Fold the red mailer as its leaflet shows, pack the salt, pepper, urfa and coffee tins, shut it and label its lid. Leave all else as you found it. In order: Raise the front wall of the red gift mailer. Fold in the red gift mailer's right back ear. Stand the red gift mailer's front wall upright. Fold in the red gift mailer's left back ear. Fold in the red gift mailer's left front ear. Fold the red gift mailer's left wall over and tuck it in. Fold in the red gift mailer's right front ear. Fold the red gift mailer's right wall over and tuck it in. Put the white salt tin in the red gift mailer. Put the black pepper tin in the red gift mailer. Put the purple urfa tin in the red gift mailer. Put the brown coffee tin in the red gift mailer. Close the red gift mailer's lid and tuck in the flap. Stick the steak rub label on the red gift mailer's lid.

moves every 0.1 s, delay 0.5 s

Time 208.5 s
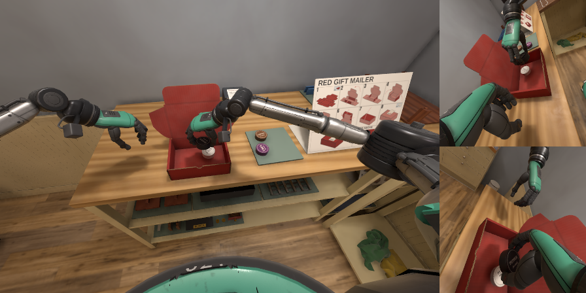C548 R482604346494599512402492520048t515513625i524574625m506576625r490543556l478542551e587557301 L430597340500600500421500439030t515476624i521431625m504431625r488430621l472428610e379548249 E491547

hold
hold
R499510507506500500500
R499521513511501499500
R500528516512501498500
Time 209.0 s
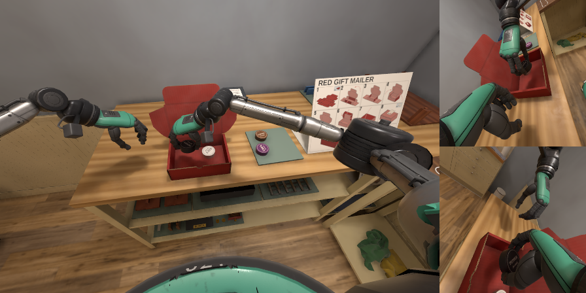C548 R472604343493599509401492512048t515513625i524574625m506576625r490543556l478542551e576559305 L430597340500600501421501439030t515476624i521431625m504431625r488430621l472428610e379548249 E491547

R500527516511501498500
R500527513508501499500
R499526510505501500500
R499526508503500500500
R499525507
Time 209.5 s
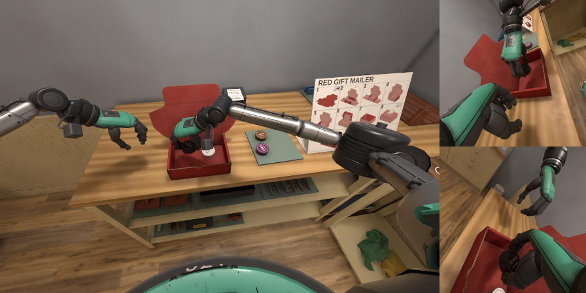C548 R472609347494598518401491512048t515513625i524574625m506576625r490543556l478542551e576561304 L430597340500600501421501439030t515476624i521431625m504431625r488430621l472428610e379548249 E491547

R500521505e494504500
R500516503
R500512501
R500509500t500514498i499494499m500493498
R500505500t500505500i500498500m500497500
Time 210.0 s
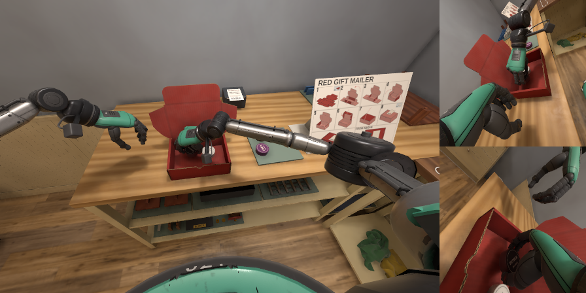C548 R471623353495596528401492512048t515513625i524574625m506576625r490543556l478542551e573566303 L430597340500600501421501439030t515476624i521431625m504431625r488430621l472428610e379548249 E491547

Rt500499500i500501500m500501500
Rt500499500
Rt500499500i500502500m500502500
Rt500498500i500503500m500502500
Rt501495500i500507500m500507500r500499501l500499501
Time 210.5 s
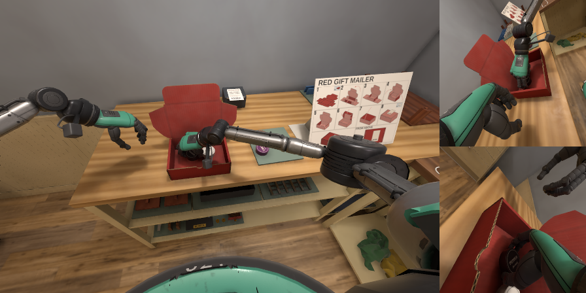C548 R471630354495596529401491512048t514512624i524574625m506576625r490543556l478542551e570568302 L430597340500600501421501439030t515476624i521431625m504431625r488430621l472428610e379548249 E491547

Rt501494500i500508500m500507500r500499502
Rt501494500r500498506l501498505
Rr500499504l501499503
Rt502497500r500499507l501499506
hold
Rr500499503l500499504
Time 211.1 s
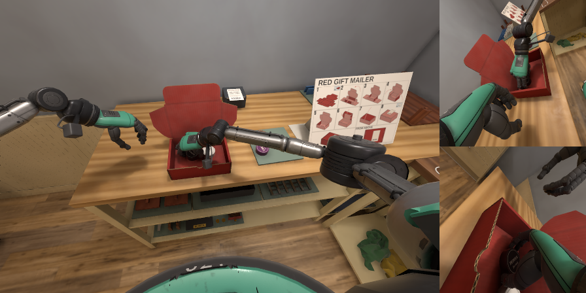C548 R471630355495596529401492512058t514509624i524581625m506583626r490543556l478541551e570568302 L430597340500600501421501439030t515476624i521431625m504431625r488430621l472428610e379548249 E491547

Rr500500502
Rt502500500
hold
hold
R500488497t501501500
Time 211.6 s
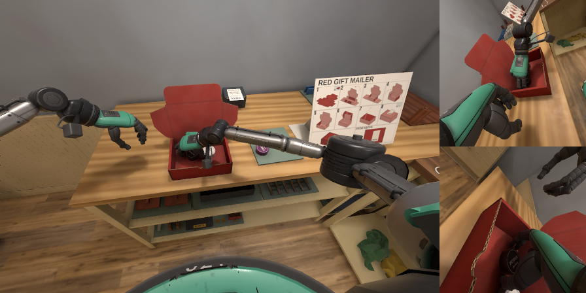C548 R471630355495596529401492512065t515505624i524585625m506586626r490541565l479539558e570568302 L430597340500600501421501439030t515476624i521431625m504431625r488430621l472428610e379548249 E491547

R501475493
R501465492499500501500t500503500
R502465490498500500500t499503500
R502463486494499501500
R505462483489499501500t499498500i499504500m500503500
R517466486486500502500t500495500i500507500m500506500
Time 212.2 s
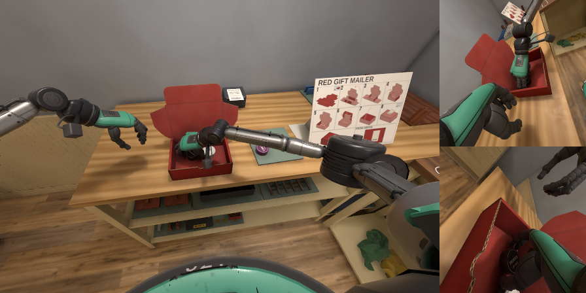C548 R471629354496596528401492512066t516505624i524585625m506586626r490541566l479539560e571567302 L430597340500600501421501439030t515476624i521431625m504431625r488430621l472428610e379548249 E491547

R531472492487500502500
R545484502491501502500i500503500
R553494510495502501500e535490486
R557500514496503500500
R556501514497502500500
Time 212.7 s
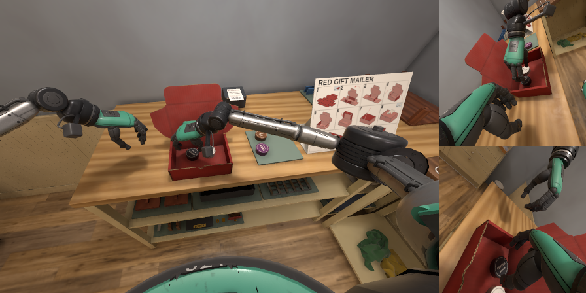C548 R472611348494598521401491512064t515507624i524586625m506586626r490541566l479539560e576561304 L430597340500600501421501439030t515476624i521431625m504431625r488430621l472428610e379548249 E491547

R555503513498502501500
R554503514498502501500
R553505513498502500500
R552506513498502500500
R551507513498502500500
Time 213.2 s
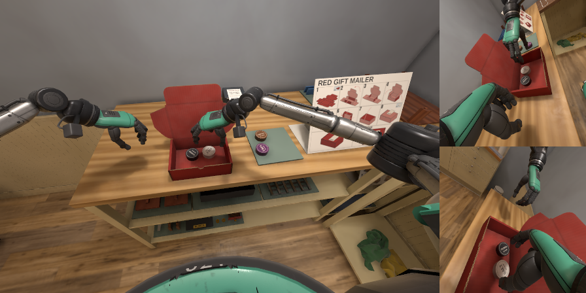C548 R494603349492599508402491516074t515503624i524592625m506592626r490541566l479539560e592557298 L430597340500600501421501439030t515476624i521431625m504431625r488430621l472428610e379549249 E491547

R551507513498503500500e514494488
R551507513498503500500e512493490
R548506512
R530504508499501500500
R511502503
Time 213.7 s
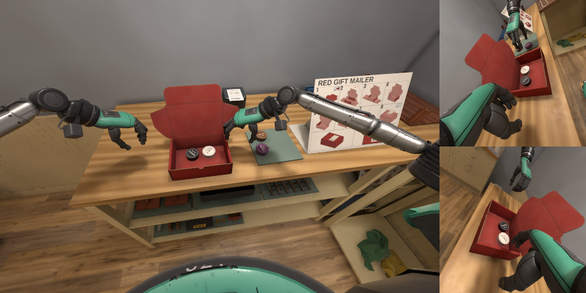C548 R521605355491599505402490520074t515503624i524592625m506592626r490541566l479539560e605555289 L430597340500600501421501439030t515476624i521431625m504431625r488430621l472428610e379549249 E491547

hold
hold
hold
hold
R500512500
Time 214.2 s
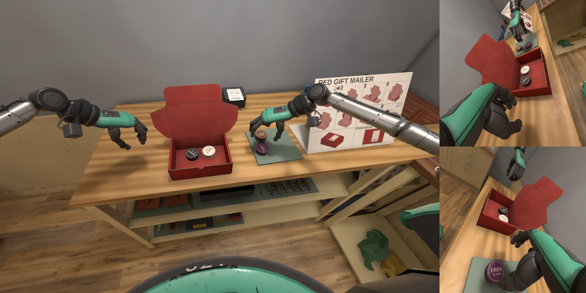C548 R544608361490599503403490524074t515503624i524592625m506592626r490541566l479539560e610552284 L430597340500600501421501439030t515476624i521431625m504431625r488430621l472428610e379548249 E491547

R500525500
R499532499
R499530500
R500525500
R500521500
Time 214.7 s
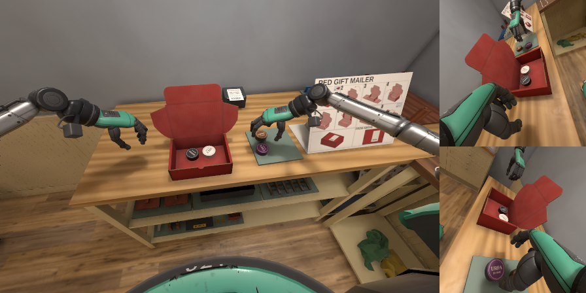C548 R545609361490599503403490524074t515503624i524592625m506592626r490541566l479539560e610552284 L430597340500600501421501439030t515476624i521431625m504431625r488430621l472428610e379548249 E491547

R500518499
R500516499
R500509500
hold
R500501500
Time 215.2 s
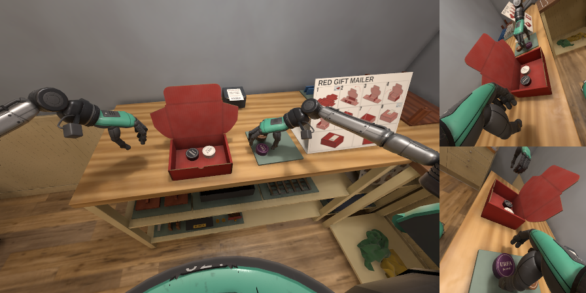C548 R544622361490599502403490524074t515503624i524592625m506592626r490541566l479539560e607558284 L430597340500600501421501439030t515476624i521431625m504431625r488430621l472428610e379548249 E491547

Rt499503500i500497500m500497500
Rt499509500i500491500m500492500
Rt500512500i500488500m500488500
Rt500512500i500488500m500488500
Rt500511500i500495500m500495500
Rt500503500i500495500m500495500
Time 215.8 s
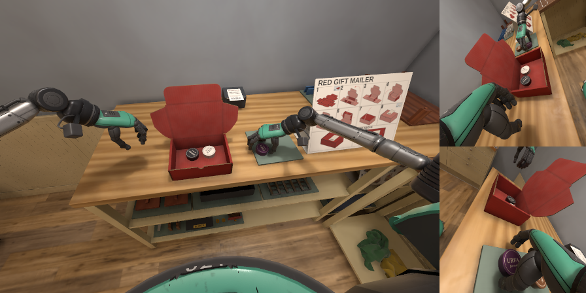C548 R544628361490600503403490524074t516502624i524592625m506592626r490541566l479539560e606560285 L430597340500600501421501439030t515476624i521431625m504431625r488430621l472428610e379548249 E491547

Rt500504500i500498500m500497499r500500499l500500499
Rt501510499i499495499m500493498r500500497l501500498
Rt501517498i499494499m500491498l501500497
Rr499500497
R500500500t501519497i500492499m500490498r499500497l501500497
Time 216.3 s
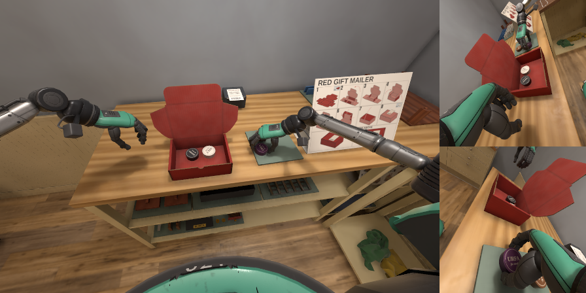C548 R544628361491600503403490524051t515513625i524577625m506579626r490541566l479539560e606560285 L430597340500600501421501439030t515476624i521431625m504431625r488430621l472428610e379548249 E491547

Rm500489497r500500497
Ri499492499r500500497l500501498
R500499500r500501497l500500498
R500494500
R500487500r500501497l500501498
R500474500e507487500
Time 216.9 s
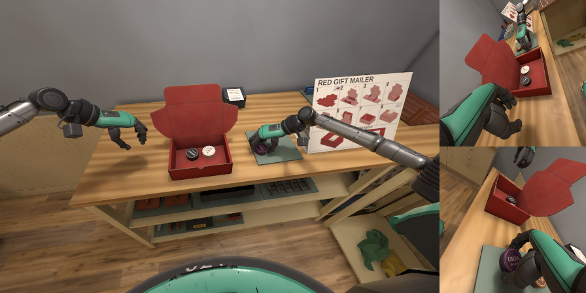C548 R544629361491600503403490524048t515513624i524575625m507578625r490541562l479539556e606560285 L430597340500600501421501439030t515476624i521431625m504431625r488430621l472428610e379548249 E491547

R500464499
R497458499r500501499l500501499
R491460497
R475469492500498500500
R459479486500497500500
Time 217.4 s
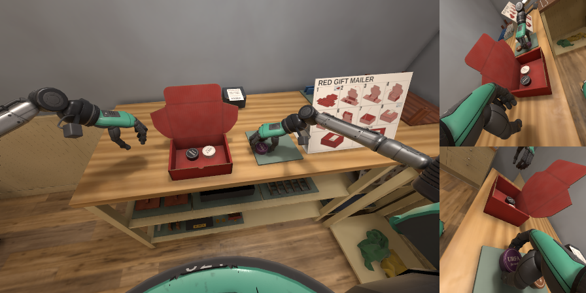C548 R544626361490600503403490524048t515514624i524575625m507577625r490541558l479539553e606560284 L430597340500600500421501439030t515476624i521431625m504431625r488430621l472428610e379548249 E491547

R449487483499496500500
R448491483500497500500e487501514
R448494483500497500500
R449495483500497500500
R450497483500497500500
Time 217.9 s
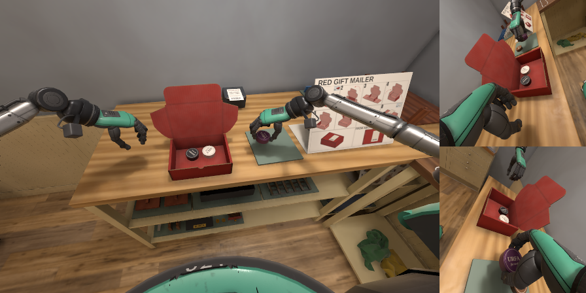C548 R540608360490599503403490523048t515514624i524575625m507577625r490542556l478541551e609553284 L430597340500600501421501439030t515476624i521431625m504431625r488430621l472428610e379548249 E491547

R451498483500497500500
R451499483500497500500
R454499484500497500500e476503516
R470500490
hold
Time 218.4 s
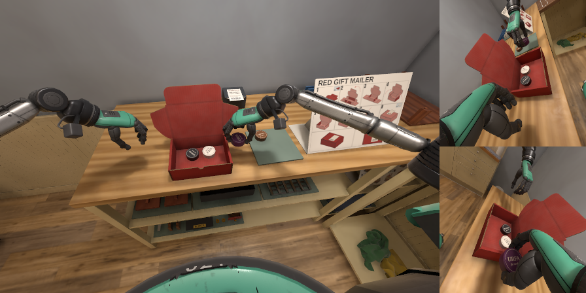C548 R514604351491600502402491517048t515514624i524575625m507577625r490542556l478541551e603554291 L430597340500600501421501439030t515476624i521431625m504431625r488430621l472428610e379548249 E491547

R500500500
hold
hold
hold
R502514499
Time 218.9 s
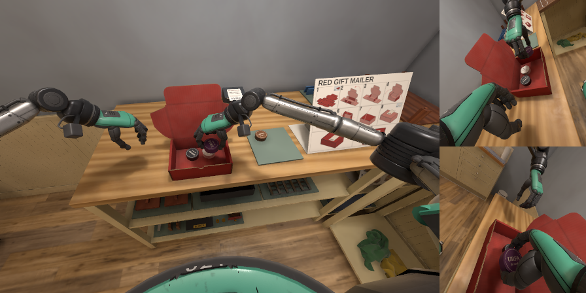C548 R492603343492600501401491512048t515514624i524575625m507577625r490542556l478541551e591557299 L430597340500600500421501439030t515476624i521431625m504431625r488430621l472428610e379548249 E491547

R504528499500499500500
R505536498
R504534499
R502532499
R501530500
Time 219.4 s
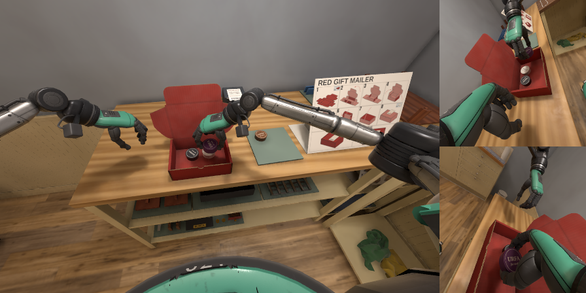C548 R492604343491600501401491513048t515514624i524575625m507577625r490542556l478541551e591557299 L430597340500600501421501439030t515476624i521431625m504431625r488430621l472428610e379548249 E491547

R500526500
R500521500
R500515500
R501511500t500514498i500494499m499492498
R501506500t500505500i500498500m500497500
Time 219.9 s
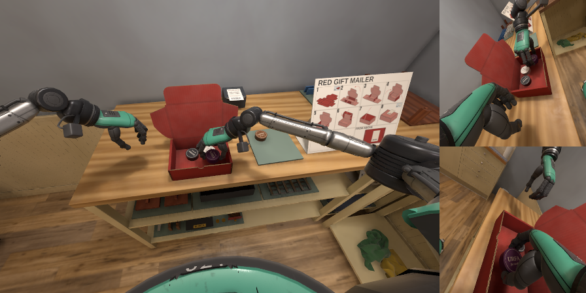C548 R493619343491600501401491512048t515514624i524575625m507577625r490542556l478541551e590563296 L430597340500600501421500439030t515476624i521431625m504431625r488430621l472428610e379548249 E491547

R500502500t500499500i500501500m500501500
Rt500499500i500502500
Rt500498500i500502500m500502500
Rt500498500i500502500m500502500
Rt500495500i500507500m500506500r500499501l500499501
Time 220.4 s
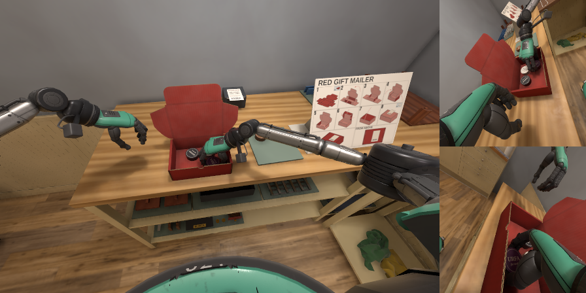C548 R493630343491600501401491512048t515513624i524575625m507577625r490542556l478541551e588567295 L430597340500600501421501439030t515476624i521431625m504431625r488430621l472428610e379548249 E491547

Rt500494500i500508500r500499504l501498503
Rt500494500l501499505
Rr500499507l500499504
Rt501496500
Rr500499504l500500502
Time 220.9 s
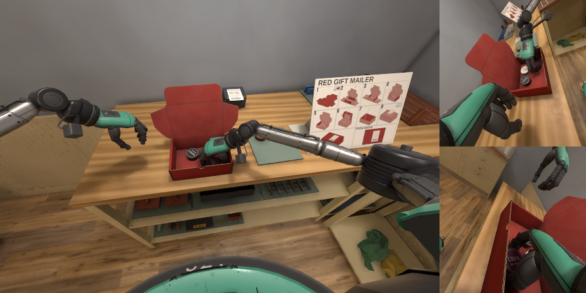C548 R493630343491600501401491512053t515511624i524578625m507580626r490542556l478541551e588567295 L430597340500600501421501439030t515476624i521431625m504431625r488430621l472428610e379548249 E491547

hold
R500501499500500500500r500500501l501500502
Rt500499500
Rl500500502
Rt500501500l500500501
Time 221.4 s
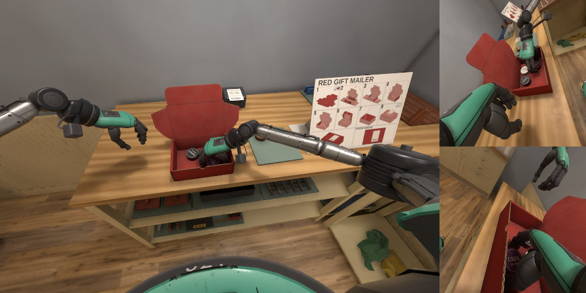C548 R493630343491600501401491512064t515506624i524585625m507585625r490540564l478539556e588567295 L430597340500600501421501439030t515476624i521431625m504431625r488430621l472428610e379548249 E491547

hold
R500498500
R500488500t500502500
R500476501t500502500e506488504
R500468501t500503500
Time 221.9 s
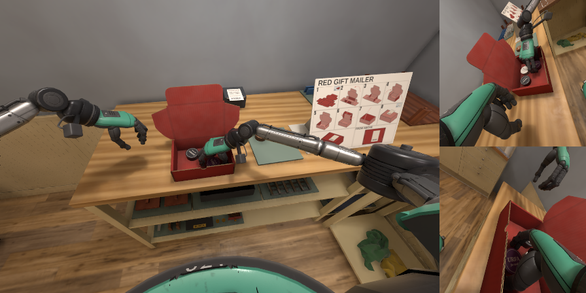C548 R493630343492600501401492512066t515505624i524585625m507585625r490540566l479539559e588567295 L430597340500600501421501439030t515476624i521431625m504431625r488430621l472428610e379548249 E491547

R500466500t500502500
R500463499
R503461500500501500500t500498500i500503500m500503500
R514464505500504500500t500494500i500506500m500506500
R528472510500507500500
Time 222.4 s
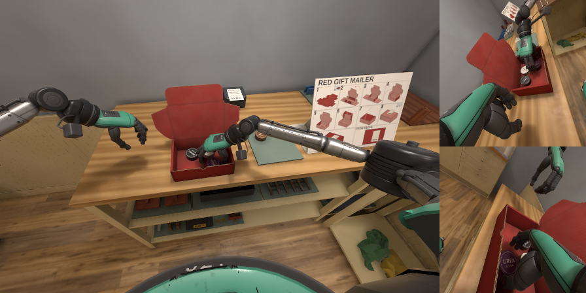C548 R493624343491600501401491512064t515507624i524585625m507585625r490540566l479539559e589565295 L430597340500600500421501439030t515476624i521431625m504431625r488430621l472428610e379548249 E491547

R541484515500511500500
R548495517500513501500
R551500518500514501500e527488480
R551500518500513500500
R550500519500513500500
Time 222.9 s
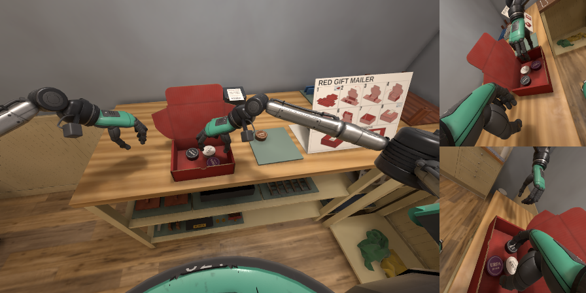C548 R497606344492600502402491515070t515504624i524590625m507589625r490540566l479539559e594558296 L430597340500600501421501439030t515476624i521431625m504431625r488430621l472428610e379548249 E491547

R548501521500514500500
R545502526500514500500
R540504531500514500500
R532507537500514500500
R524509541500514500500
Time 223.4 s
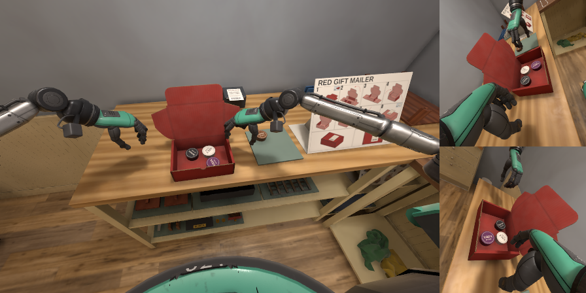C548 R521603353491600504407491537074t515502624i524591625m507591625r490540566l479539559e607552287 L430597340500600501421501439030t515476624i521431625m504431625r488430621l472428610e379548249 E491547

R519509544501513500500
R516508542501512500500e483504517
R509505527
R503501511501503500500
hold
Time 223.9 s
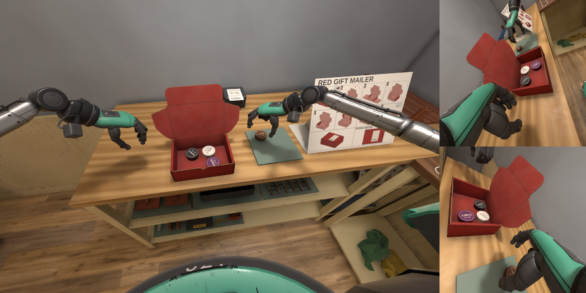C548 R541606369492600506419490558074t515502624i524591625m507591625r490540566l479539559e611550283 L430597340500600501421501439030t515476624i521431625m504431625r488430621l472428610e379548249 E491547

hold
hold
hold
R500513500
R500525500
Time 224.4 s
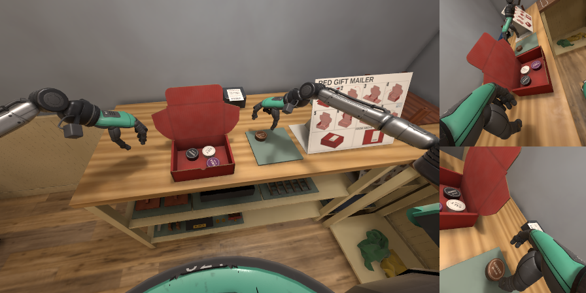C548 R547609383492599507428490569074t515502624i524591625m507591625r490540566l479539559e605553289 L430597340500600500421501439030t515476624i521431625m504431625r488430621l472428610e379549249 E491547

R500532500
R500529501
R500526500
R499521500
R500517500
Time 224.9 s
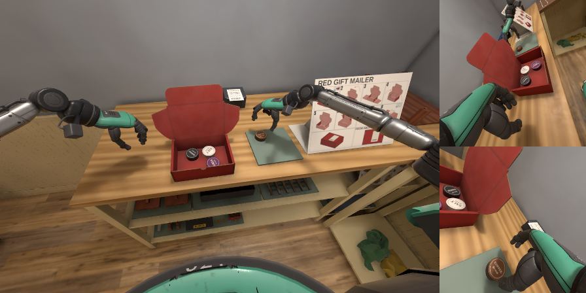C548 R547612383493599507428490569074t515502624i524591625m507591625r490540566l479539559e605553289 L430597340500600501421501439030t515476624i521431625m504431625r488430621l472428610e379549249 E491547

R500515500
R500510500
R500504500
hold
Rt500504500i500497500m500497500
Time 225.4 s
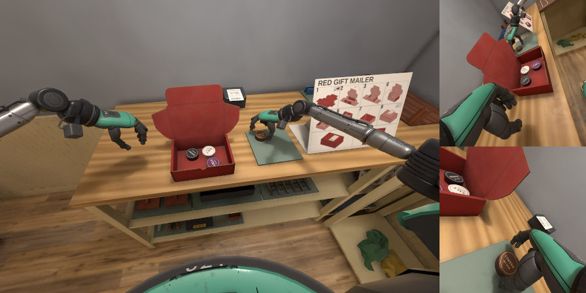C548 R547625383492599507428489569074t515502624i524591625m507591625r490540566l479539559e601559290 L430597340500600501421501439030t515476624i521431625m504431625r488430621l472428610e379549249 E491547

Rt500509500i500491500m500492500
Rt500513500i500488500m500488500
Rt500513500i500488500m500488500
Rt500511500i500495500m500495500
Rt500499500m500499500
Rt500505500i499498500m500497499
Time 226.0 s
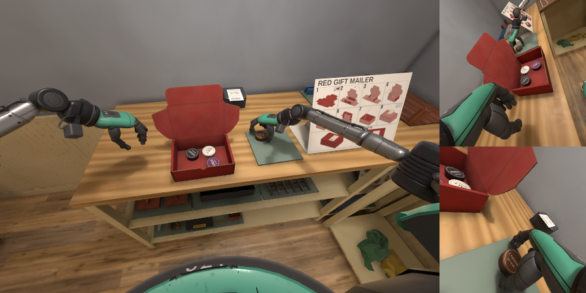C548 R547629383493599507428490569072t515503624i524589625m507589625r490540566l479539559e600561290 L430597340500600501421501439030t515476624i521431625m504431625r488430621l472428610e379549249 E491547

Rt501512499i499494499m500493498r500500497l500500497
Rt501517498i499492499m499491498l501500497
Rr500500497
Rt501519497i499492499m500490498r500500497l501501498
Rl500500498
Rm500490498r500500497l500500498
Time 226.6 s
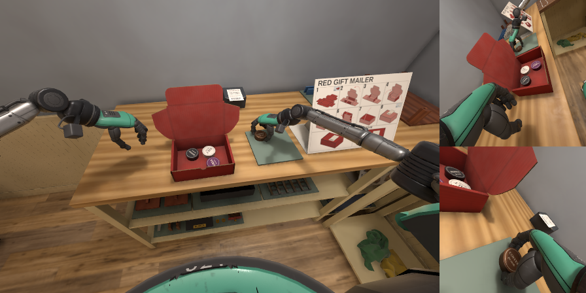C548 R547629383493599507428490569051t515512624i524577625m507579626r490540566l479539559e600561290 L430597340500600501421501439030t515476624i521431625m504431625r488430621l472428610e379549249 E491547

R500499500r500500497l500500498
R500494500
R500487500i499491499r499501498l500501498
R500474500
R500464500e510483500
R498458497500499500500r500501499l500501499
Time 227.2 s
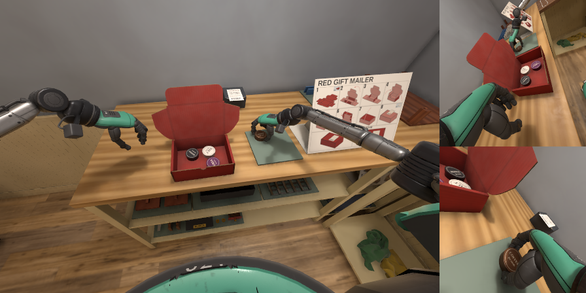C548 R547629383493599507428490569048t515514624i524576625m506578625r491540560l479539555e600561290 L430597340500600501421501439030t515476624i521431625m504431625r488430621l472428610e379549249 E491547

R496460492500498500500
R487469479499495500500
R478478466499491500500r500501499
R471487458500488500500
R468491457500487499500
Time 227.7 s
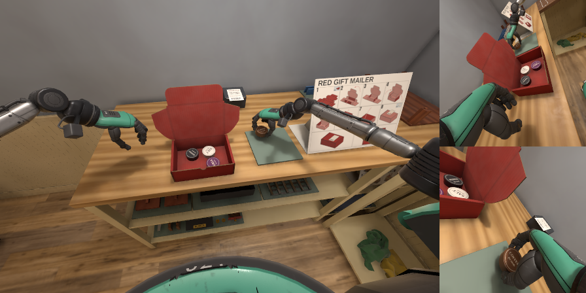C548 R547620383492599508428489569048t515514624i524576625m506578625r490541558l479541552e603557289 L430597340500600500421501439030t515476624i521431625m504431625r488430621l472428610e379549249 E491547

R463494462499488500500
R459496467499488500500
R456498474499488500500e490503511
R453499478499488500500
R452499482500488500500
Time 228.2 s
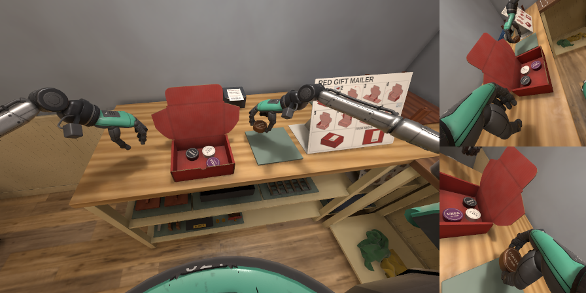C548 R539605371492599507421490560048t515514624i524576625m506578625r490542556l478541551e609551285 L430597340500600500421501439030t515476624i521431625m504431625r488430621l472428610e379548249 E491547

R452500482500488500500t500518498r500501499
R452500483500489500500
R452500483500489500500
R452499483499489500500
R452499484500489500500e468504519
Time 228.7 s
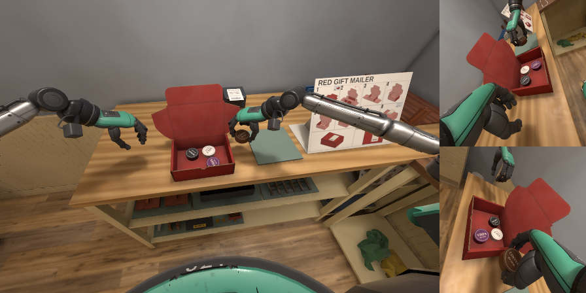C548 R518603355492600504410491542048t515514624i524576625m506578625r490542556l478541551e606552288 L430597340500600500421500439030t515476624i521431625m504431625r488430621l472428610e379548249 E491547

R452500484500489500500e466502518
R455500484500489500500
R471499489500493500500
hold
hold
